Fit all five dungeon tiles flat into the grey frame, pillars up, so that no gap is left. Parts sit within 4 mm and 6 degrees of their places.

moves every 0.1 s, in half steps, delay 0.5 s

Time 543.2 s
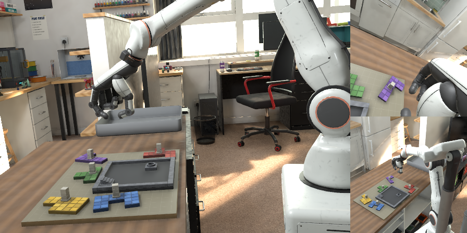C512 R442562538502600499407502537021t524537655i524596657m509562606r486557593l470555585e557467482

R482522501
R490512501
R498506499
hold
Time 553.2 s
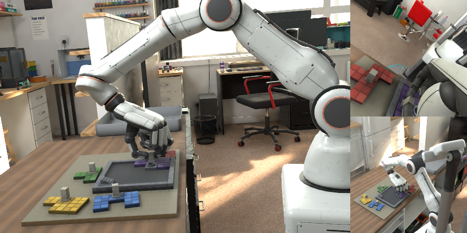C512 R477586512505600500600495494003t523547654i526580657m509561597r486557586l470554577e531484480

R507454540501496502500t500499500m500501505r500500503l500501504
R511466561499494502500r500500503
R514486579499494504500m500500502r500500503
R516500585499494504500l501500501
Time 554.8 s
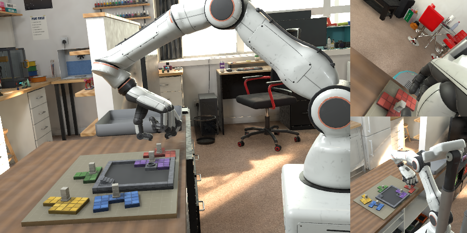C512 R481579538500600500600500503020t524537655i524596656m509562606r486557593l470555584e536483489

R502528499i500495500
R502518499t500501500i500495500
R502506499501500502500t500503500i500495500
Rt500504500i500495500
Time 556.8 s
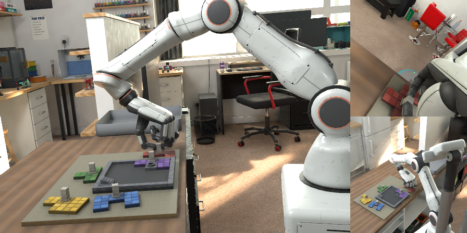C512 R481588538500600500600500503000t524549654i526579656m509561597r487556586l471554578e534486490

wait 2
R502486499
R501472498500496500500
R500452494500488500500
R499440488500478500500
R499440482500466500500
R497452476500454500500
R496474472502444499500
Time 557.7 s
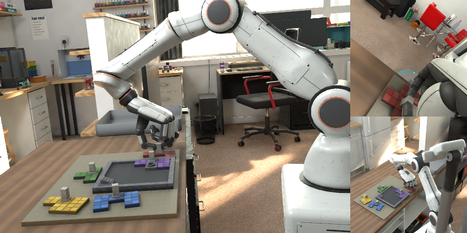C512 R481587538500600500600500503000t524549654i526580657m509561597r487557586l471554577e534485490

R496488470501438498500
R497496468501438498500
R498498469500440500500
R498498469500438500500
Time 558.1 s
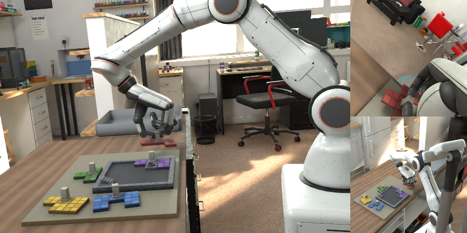C512 R481576536500600500598500519000t523549654i526580657m509561597r487557586l471554577e539479485

R498496469500436500500
R498496469501438502500
R498496469501438502500
R500498469502440501500
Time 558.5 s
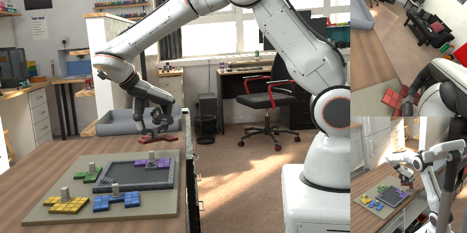C512 R479573528501600501577499564000t523549654i526580657m509561597r487557586l471554577e549469474

R498498469501438502500
R498496469501438502500
R498496471501438502500
R498498471501438502500
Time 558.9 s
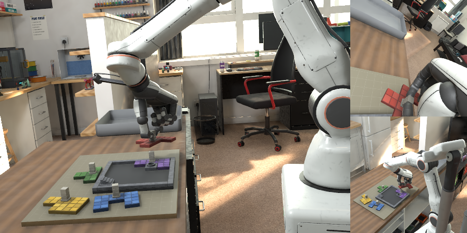C512 R478573522501600501538499593000t523549654i526580657m509561597r487557586l471554577e562463468

R498498471499440502500
R498496469499438502500
R498496471499438502500
R499496473499442502500
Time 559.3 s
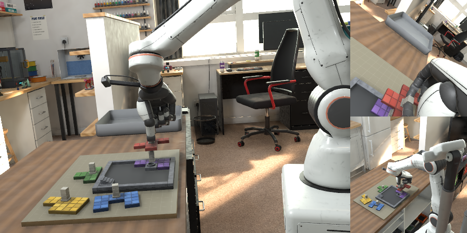C512 R478573516500600502497498600000t523549654i526580657m509561597r487557586l471554577e572459465

R497498476498444501500
R498498480499454502500
R498496486499464502500
R499496490499472502500
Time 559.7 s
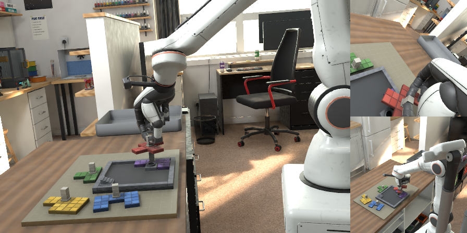C512 R477573508499600502446498584000t523549654i526580657m509561597r487557586l471554577e587457462

R497498490498474501500
R499498488498474501500
R499498490498474501500
R499498490498474501500
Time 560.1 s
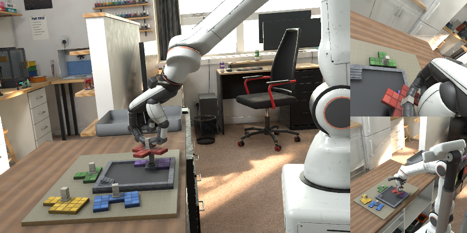C512 R476573503498600502418497557000t523549654i526580657m509561597r487557586l471554577e592457461

R497500490498474501500
R499500488496476501500
R498506486496474501500
R499510488499470502500
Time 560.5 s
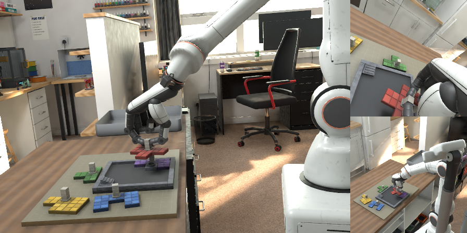C512 R476573500498600502408497538000t523549654i526580657m509561597r487557586l471554577e593457461

R497518490499476502500
R498524494498488501500
R501526498
R502522499
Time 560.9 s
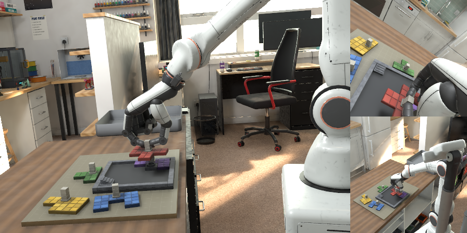C512 R475573498498600501402497520000t523549654i526580657m509561597r487557586l471554577e591457461

R502516499
R500510500
hold
hold
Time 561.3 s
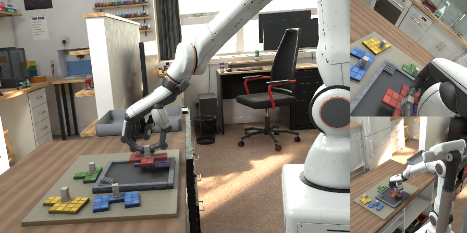C512 R475578496497600501400497505000t523549654i526580657m509561597r487557586l471554577e587457463

R502498499
hold
hold
R504502499499500504500
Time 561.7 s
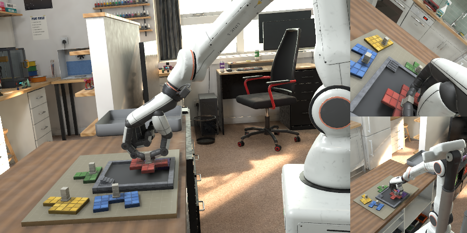C512 R475581496497600500400497506000t523549654i526580657m509561597r487557586l471554577e586457464

R506506500498504507500
R507506502497504505500
R502504501499502502500
R500506500
R502508499
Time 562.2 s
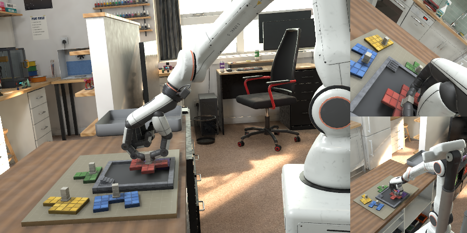C512 R475582495496600500400496506000t523549654i526580657m509561597r487557586l471554577e586457464

R502508501
R502510501
R501508502
R502506501
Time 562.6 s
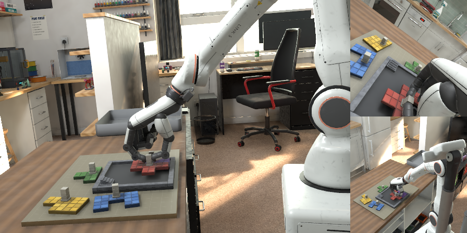C512 R475583496493600499401494508000t523549654i526580657m509561597r487557586l471554577e586457464

R502504501
R502502499
R500500500
hold
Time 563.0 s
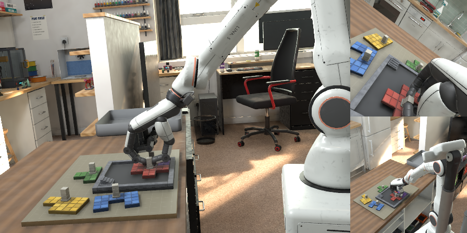C512 R475585496494600499400494508000t523549654i526580657m509561597r487557586l471554577e584457465

hold
R502502499t502512495i503488494l500499500
Rt501505498i501495498l500499500
Rt500499500i499500500l500501500
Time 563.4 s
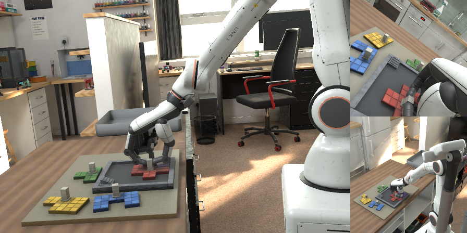C512 R475586496493600499401494508000t523549654i526580657m509561597r487557586l471554577e584457465

Ri499501500l501501500
Rt500498500i500502500
R502498499t500498500i500502500
R500488500t500495500i499505499
R500474500t500490501i498513499m500500503r500500503l500500502
R493458496t500489502i498513500m500501505r499501505
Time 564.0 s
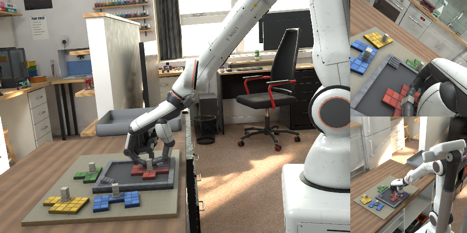C512 R475586496493600499401493508001t523549654i526580657m509561597r487557586l470554577e583457465

R482450486500502500500t500495500i499508500m500501506r499501505l500500503
R463458473499504498500m500501505r500500503l501500503
R447478461499504498500t501501499r500500503
R434492450501504498500l500500502
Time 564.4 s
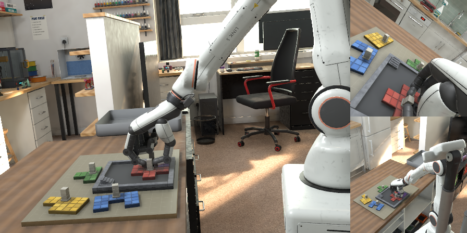C512 R475585496494600499401494508008t523544654i525585656m509561597r487557586l470554578e585457465

R431498447501504498500l500501502
R426500444499506498500
R426502444499506498500l500501501
R425504440500506500500l500501501
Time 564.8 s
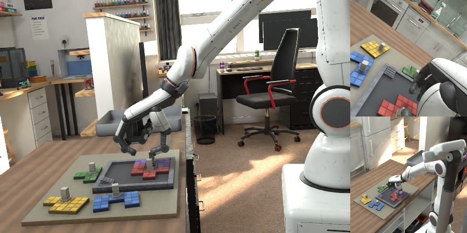C512 R470576491494600499401494510021t523537654i524596656m509562605r486557592l470554582e586457463

R419506436500506500500
R412510431499506498500
R418510438500506500500
R431510449500506500500
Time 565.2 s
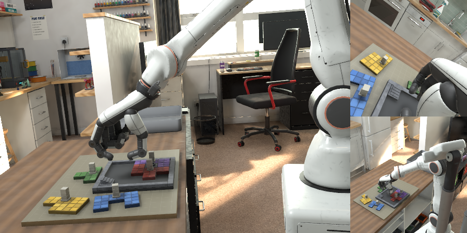C512 R454576480497600500401497513021t524537654i524596656m509562605r486558594l470555584e574459464

R453504466
R471502479499502502500
R489500491
hold
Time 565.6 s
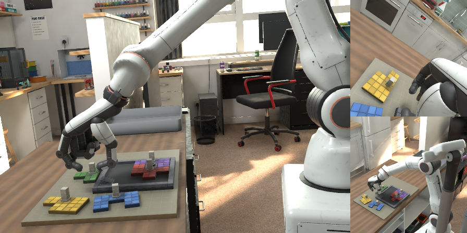C512 R436578466500600500402500517021t524537654i524596656m509562605r486558594l469556585e558464462

hold
hold
hold
R502508501t500502500i500498500
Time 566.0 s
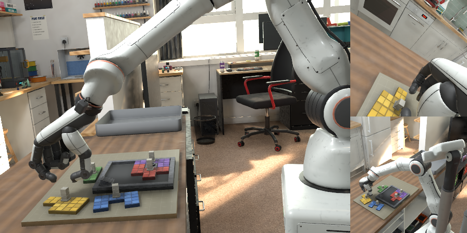C512 R426579459501600500402500520021t524537654i524596656m509562605r486558594l469556585e551467460

R504518501t500505500i500495500
R504530499
R502534499i500495500
R502528501i500495500
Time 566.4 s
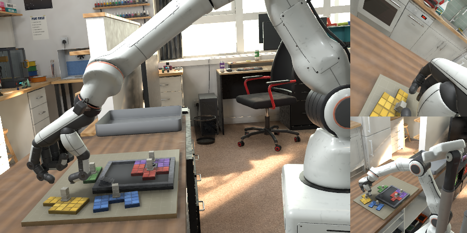C512 R426580458500600500402500520021t524537654i524596656m509562605r486558594l469556585e551467460

R502516501t500501500i500495500
R504506501t500502500i501495500
Rt500503500i501495500
Rt500504500i501495500
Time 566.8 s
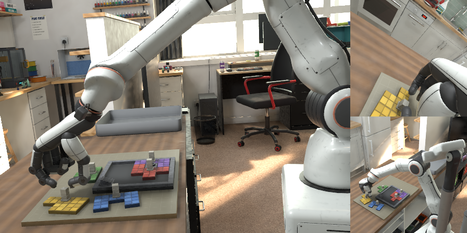C512 R426583458500600500402500520015t524541654i524592656m509562605r486558594l469556585e550468460

Rt500504500i500495500
Rt500504500i500495500
Rt500504500i500495500
Rt501502499i501497498
